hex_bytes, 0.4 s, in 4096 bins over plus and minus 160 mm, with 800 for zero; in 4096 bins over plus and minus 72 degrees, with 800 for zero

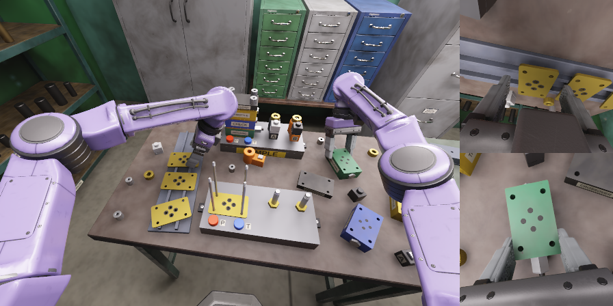R 371 487 437, 6 88 -46, -99 0 -13, 62. L -118 460 413, -47 88 1, -1 0 -100, 78. Base. Camera 516, 0 74 67, 100 0 0

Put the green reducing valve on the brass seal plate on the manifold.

87283B7657EF8018207498008008008008008002C0800800800
